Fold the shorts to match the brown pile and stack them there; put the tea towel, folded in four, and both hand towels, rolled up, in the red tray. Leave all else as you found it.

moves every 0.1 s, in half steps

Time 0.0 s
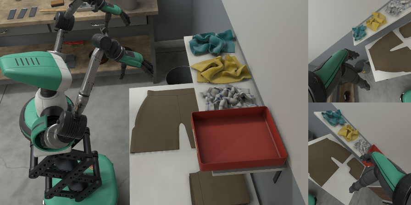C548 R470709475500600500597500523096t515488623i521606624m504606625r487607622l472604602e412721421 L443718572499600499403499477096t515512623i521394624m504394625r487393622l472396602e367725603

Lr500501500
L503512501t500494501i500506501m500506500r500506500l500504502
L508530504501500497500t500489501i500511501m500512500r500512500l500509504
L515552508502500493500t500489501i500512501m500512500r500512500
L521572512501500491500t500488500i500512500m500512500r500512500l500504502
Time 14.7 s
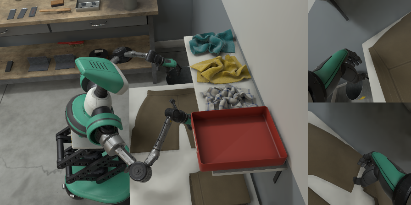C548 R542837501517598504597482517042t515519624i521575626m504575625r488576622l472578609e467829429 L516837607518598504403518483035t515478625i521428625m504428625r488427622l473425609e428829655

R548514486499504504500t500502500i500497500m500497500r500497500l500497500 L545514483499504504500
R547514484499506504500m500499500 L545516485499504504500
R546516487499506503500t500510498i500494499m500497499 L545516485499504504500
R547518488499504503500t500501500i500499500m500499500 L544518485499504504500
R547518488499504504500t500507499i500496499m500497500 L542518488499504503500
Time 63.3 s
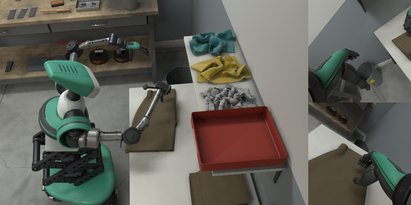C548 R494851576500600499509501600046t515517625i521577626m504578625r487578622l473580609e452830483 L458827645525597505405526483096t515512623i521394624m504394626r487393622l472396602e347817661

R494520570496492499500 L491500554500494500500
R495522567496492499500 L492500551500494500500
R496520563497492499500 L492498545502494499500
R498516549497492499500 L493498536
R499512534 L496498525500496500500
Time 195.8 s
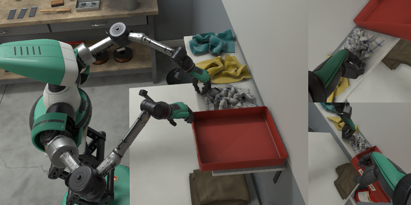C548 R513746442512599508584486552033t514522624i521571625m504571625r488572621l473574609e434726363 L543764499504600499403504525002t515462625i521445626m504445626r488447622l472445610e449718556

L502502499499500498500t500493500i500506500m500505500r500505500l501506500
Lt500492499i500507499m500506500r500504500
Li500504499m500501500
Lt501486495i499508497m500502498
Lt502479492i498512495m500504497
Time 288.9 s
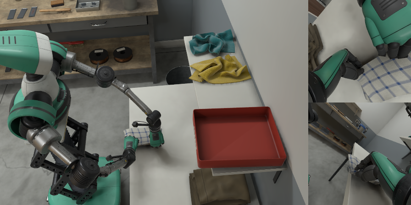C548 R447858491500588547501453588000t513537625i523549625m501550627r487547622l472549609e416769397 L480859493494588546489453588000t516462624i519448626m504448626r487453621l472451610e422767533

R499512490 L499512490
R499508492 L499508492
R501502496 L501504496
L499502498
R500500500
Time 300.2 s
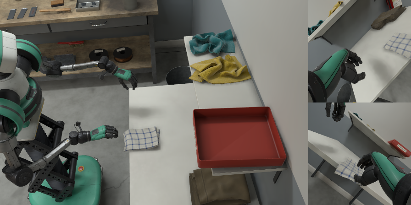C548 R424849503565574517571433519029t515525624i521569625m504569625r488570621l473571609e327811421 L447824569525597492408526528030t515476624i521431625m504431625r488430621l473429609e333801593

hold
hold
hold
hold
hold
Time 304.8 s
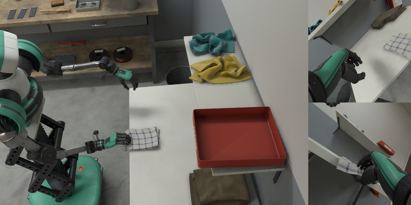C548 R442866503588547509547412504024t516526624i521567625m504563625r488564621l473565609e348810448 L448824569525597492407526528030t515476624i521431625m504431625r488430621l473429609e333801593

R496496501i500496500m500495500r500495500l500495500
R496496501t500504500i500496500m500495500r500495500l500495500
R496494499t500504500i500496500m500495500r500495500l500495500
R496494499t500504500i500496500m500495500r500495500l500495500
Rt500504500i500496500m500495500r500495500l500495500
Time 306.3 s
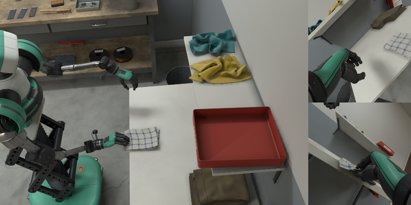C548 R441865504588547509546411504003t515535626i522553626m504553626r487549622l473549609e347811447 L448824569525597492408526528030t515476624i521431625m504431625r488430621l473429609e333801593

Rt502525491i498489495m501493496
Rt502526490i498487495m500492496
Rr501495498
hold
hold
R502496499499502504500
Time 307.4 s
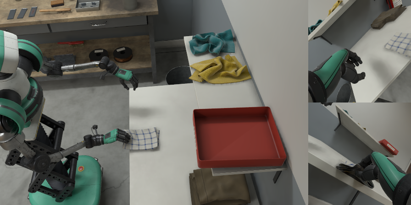C548 R443858503582556508556417505001t514538625i520554626m503552626r488545621l473549609e341812439 L448824569525597492407526528030t515476624i521431625m504431625r488430621l473429609e333801593

R527438491499502522500
R532432489499502522500e499498484
R533430487499504522500e523492473
R532428483499504522500e530492475
R523428482499504522500e523494482
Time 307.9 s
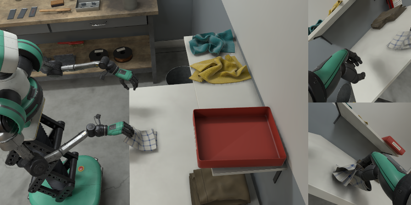C548 R451839500568573505573432504000t514538625i520554626m503552626r488545621l473549609e342812434 L448824569525597492407526528030t515476624i521431625m504431625r488430621l473429609e333801593

R514426480497504522500e523492486
R510424480498504524500e521492495
R509426478499502523500e523492501
R510424473499502523500e532490500
R507424472499504522500e540488499
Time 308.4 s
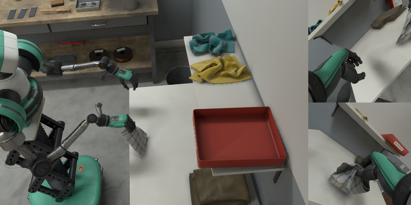C548 R453820494551586502586449503000t515538625i520554626m503552626r488545621l473549609e348810432 L448824569525597492408526528030t515476624i521431625m504431625r488430621l473429609e333801593

R505436477499502517500
R503454484498502513500
R501474491499502509500
hold
hold
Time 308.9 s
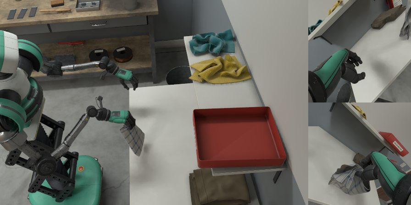C548 R454810490542591501591458502000t515538625i520554626m503552626r488545621l473549609e354808433 L448824569525597492407526528030t515476624i521431625m504431625r488430621l473429609e333801593

hold
hold
hold
R502500499
hold
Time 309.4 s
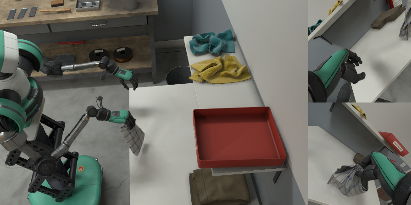C548 R454810490542591501591458502000t515538625i520554626m503552626r488545621l473549609e354807433 L448824569525597492407526528030t515476624i521431625m504431625r488430621l473429609e333801593

hold
hold
hold
hold
hold
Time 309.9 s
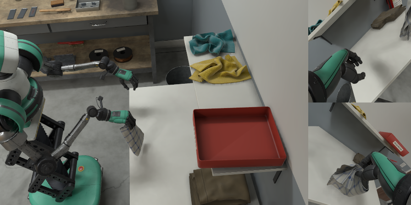C548 R454810490542591501591458502000t514538625i520554626m503552626r488545621l473549609e354807433 L448824569525597492407526528030t515476624i521431625m504431625r488430621l473429609e333801593

hold
hold
hold
hold
hold
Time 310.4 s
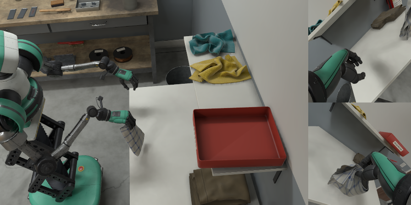C548 R454810490542591501591458502000t514538625i520554626m503552626r488545621l473549609e354807433 L448824569525597492407526528030t515476624i521431625m504431625r488430621l473429609e333801593

hold
hold
hold
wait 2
R498482494
R496462487
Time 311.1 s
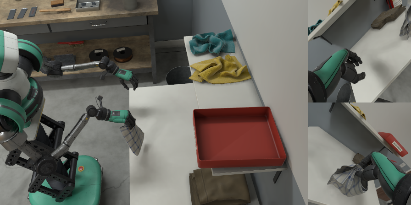C548 R454809490542591501591458502000t514538625i520554626m503552626r488545621l473549609e355807432 L448825569525597492407526528030t515476624i521431625m504431625r488430621l473429609e333801593

R495442479
R493428473500502500500
R492420469
R492418469e528482490
R492418471e533480491
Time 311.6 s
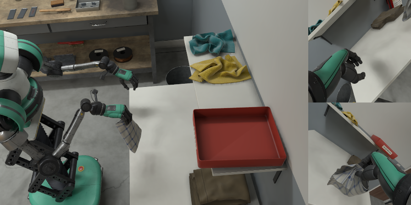C548 R452790482542591501591458502000t514538625i520554626m503552626r488545621l473549609e360804431 L448824569525597492407526528030t515476624i521431625m504431625r488430621l473429609e333801593

R492418471500502500500e535478497
R490420472
R490418472
R490420472
R490418472500502500500
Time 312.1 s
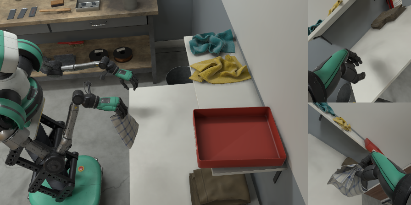C548 R449766474542591501591458501000t514538625i520554626m503552626r488545621l473549609e369798431 L448825569525597492407526528030t515476624i521431625m504431625r488430621l473429609e333801593

R490418472
R490418472
R490420472501502502500
R490420472
R491418473
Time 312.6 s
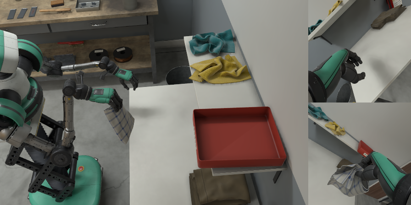C548 R447744466542591500591458500000t514538625i520554626m503552626r488545621l473549609e381787433 L448824569525597492407526528030t515476624i521431625m504431625r488430621l473429609e333801593

R491420473
R493434479500502500500
R493454485
R497476491
R499492496
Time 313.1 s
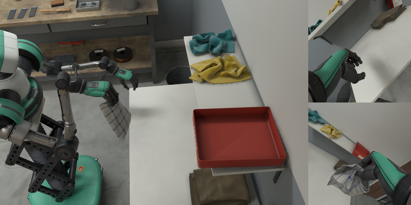C548 R445732462542591500591458499000t514538625i520554626m503552626r488545621l473549609e389776434 L448824569525597492407526528030t515476624i521431625m504431625r488430621l473429609e333801593

hold
hold
hold
hold
B504498500
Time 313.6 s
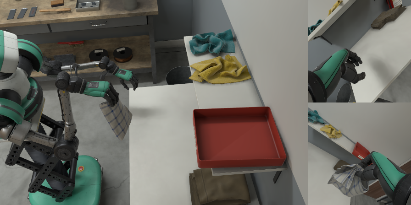C548 R445732462542591500591458499000t514538625i520554626m503552626r488545621l473549609e389776434 L448824569525597492408526528030t515476624i521431625m504431625r488430621l473429609e333801593

B509496500
B515494500
B520492500
B525490500
B529489500
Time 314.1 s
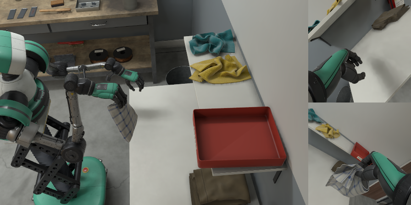C548 R456732458542591500591458499000t514538625i520554626m503552626r488545621l473549609e398776431 L459824565525597492408526528030t515476624i521431625m504431625r488430621l473429609e342801590

B533487499
B536485499
B538484500
B540484500
B542484499
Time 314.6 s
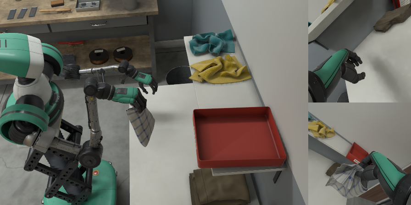C548 R476732451542591500591458499000t514538625i520554626m503552626r488545621l473549609e418776424 L479824558525597492408526528030t515476624i521431625m504431625r488430621l473429609e362801583

B543483499
R501498502 B542483500
B541484500
B539484500
B537485500
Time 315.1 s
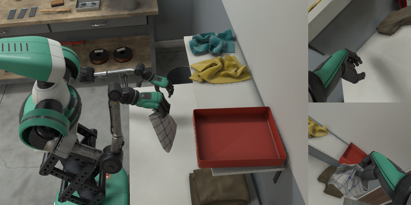C548 R499732443542591500591458499000t514538625i520554626m503552626r488545621l473549609e441776416 L502825550524597492408526528030t515476624i521431625m504431625r488430621l473429609e385801576

B534486499
B531488499
B527490500
B522491500
B517493500
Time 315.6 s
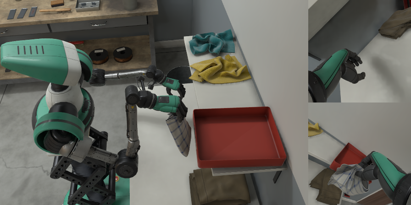C548 R515732438542591500591458499000t514538625i520554626m503552626r488545621l473549609e456776411 L518825545524597492408525528030t515476624i521431625m504431625r488430621l473429609e401801570

B511495500
B506498500
hold
hold
hold
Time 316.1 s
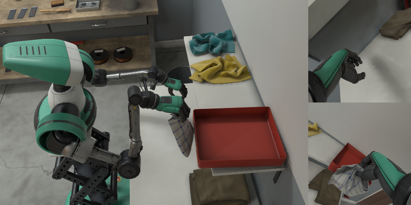C548 R516732438542591500591458499000t514538625i520554626m503552626r488545621l473549609e460776410 L519824545525597492408526528030t515476624i521431625m504431625r488430621l473429609e404801569

hold
hold
hold
hold
hold
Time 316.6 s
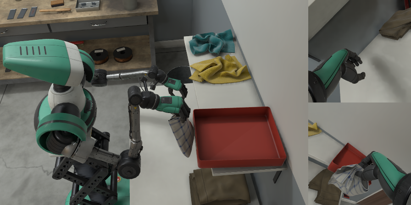C548 R516732437542591500591458499000t514538625i520554626m503552626r488545621l473549609e460776410 L519825544525597492408526528030t515476624i521431625m504431625r488430621l473429609e404801569

hold
hold
hold
hold
hold
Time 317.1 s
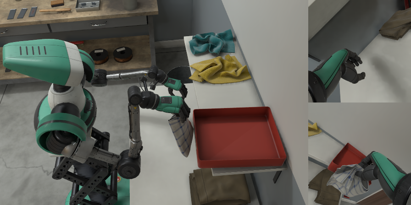C548 R516732437542591500591458499000t514538625i520554626m503552626r488545621l473549609e460776410 L519824545525597492408526528030t515476624i521431625m504431625r488430621l473429609e404801569

hold
hold
hold
hold
hold
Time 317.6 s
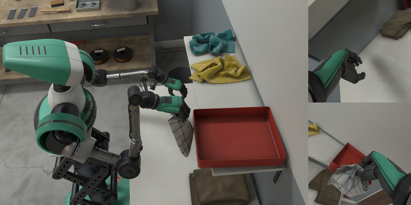C548 R516732437542591500591458499000t514538625i520554626m503552626r488545621l473549609e460776410 L519824545525597492408526528030t515476624i521431625m504431625r488430621l473429609e404801569

hold
hold
hold
hold
hold
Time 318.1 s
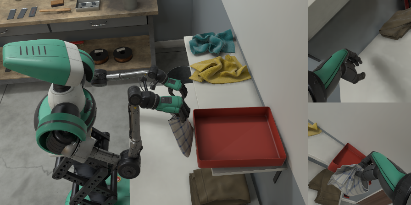C548 R516732437542591500591458499000t514538625i520554626m503552626r488545621l473549609e460776410 L519824545525597492408526528030t515476624i521431625m504431625r488430621l473429609e404801569

hold
R513500500501500502500e502492489
R528500501499500504500e505482477
R545500502500500506500e508478487
R556500502500500506500e511478501
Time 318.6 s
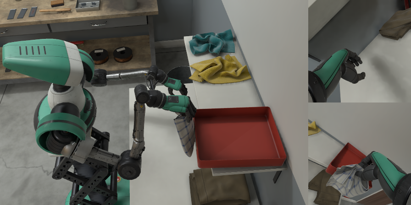C548 R523732438538592499592462499000t514538625i520554626m503552626r488545621l473549609e461773407 L519824544525597492408526528030t515476624i521431625m504431625r488430621l473429609e404800569

R558502504500500506500
R558502504500500506500
R558504504502498506500
R558510502500498506500
R557518500500500506500e508478491
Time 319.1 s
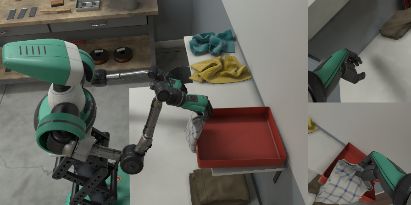C548 R539734439532595500595468500000t514538625i520554626m503552626r488545621l473549609e464767409 L519824545525597492408526528030t515476624i521431625m504431625r488430621l473429609e404801569

R555524500500500506500e506480485
R554528498502500506500e505486496
R553528501501500504500
R551532502501500504500
R549532500499500503500
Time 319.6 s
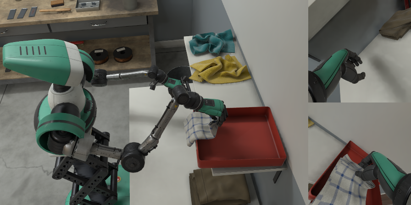C548 R553742439526597500597474499000t515538625i520554626m503552626r488545621l473549609e465763409 L519824545525597492408526528030t515476624i521431625m504431625r488430621l473429609e404801569

R546534499499500503500
R546536499e502492499
R548536499501500502500e504484492
R548534499e504482501
R549534500501500502500e506482513
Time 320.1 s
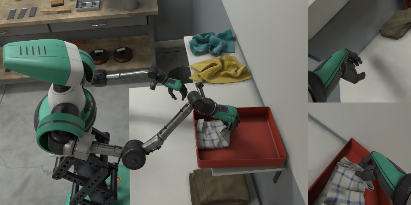C548 R566752439523597500597477499000t515538625i520554626m503552626r488545621l473549609e467759410 L519824544525597492408526528030t515476624i521431625m504431625r488430621l473429609e404801569

R547530501
R538526500
R528514501500500500500
R515508501
hold
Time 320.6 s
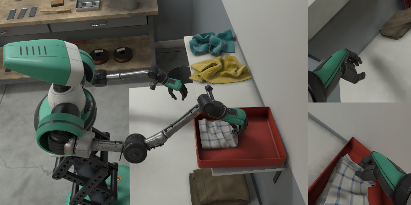C548 R574757439522598500598478499000t515538625i520554626m503552626r488545621l473549609e468754414 L519824545525597492408526528030t515476624i521431625m504431625r488430621l473429609e404801569

hold
hold
hold
R504504499
R510508499
R517510501
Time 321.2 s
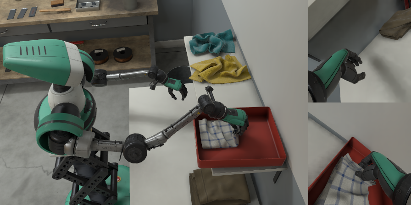C548 R575757439522597500597478499000t515538625i520554626m503552626r488545621l473549609e468754414 L519824545525597492408526528030t515476624i521431625m504431625r488430621l473429609e404801569

R522512501
R523512501
R523512501
R525510500
R525510500
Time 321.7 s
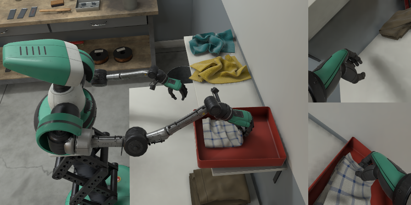C548 R581760440522598500598478499001t515538625i520554626m503553626r488545621l473549609e469747419 L519824545525597492408526528030t515476624i521431625m504431625r488430621l473429609e404801569

R523508499
R516508499
R510508499
hold
hold
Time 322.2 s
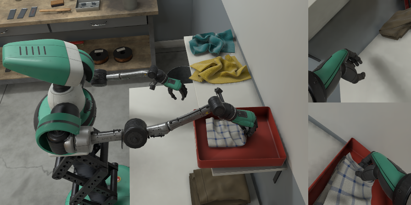C548 R584761440522597500597478499001t515538625i520555626m503553626r488545621l473549609e470740422 L519824545525597492408526528030t515476624i521431625m504431625r488430621l473429609e404801569

hold
R504506499501500496500t502520492i500489495m501495497r500502500l499503500
R506502498499500492500t501506497i501500498m501505499r499510501l498509501
R506500498499500490500t501489499i501513499m501516499r499521502l498521501
R504498499501500489500t500482500i500517499m501513499r499521501l500522500
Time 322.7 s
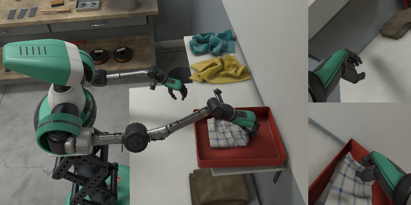C548 R585761440528596500596472500011t515536624i521561625m504562625r487559622l470563610e470745421 L519825545525597492408526528030t515476624i521431625m504431625r488430621l473429609e404801569

R504494499501500489500t500479500i500517499m500514499r501514500
R502492499501500489500i500509500m500508500r501508499l501508499
R503494501501500489500t500491500i500502500r501507499l501504500
R503494501499500490500t500495500l501502500
R504494499499500492500r500503500
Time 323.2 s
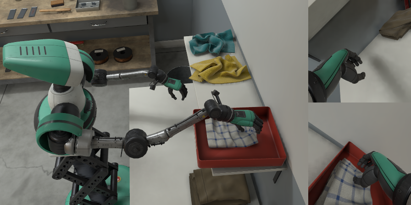C548 R586759440536593500593464499040t515517624i521573625m504573625r488573621l472575610e469751418 L519824545525597492408526528030t515476624i521431625m504431625r488430621l473429609e404801569

R504494499501500491500
R504494501501500489500t500502500
R504494501499500490500t500504500
R506494500499500490500
R510498499501500489500
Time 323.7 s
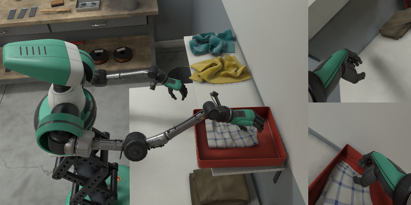C548 R588757440546589500589454499038t515520624i521573625m504573625r488574622l473575609e468754416 L519824545525597492408526528030t515476624i521431625m504431625r488430621l473429609e404801569

R516500497500500487500
R520500495499500484500
R522500497501500483500
R523500499501500485500
R517494501500500487500
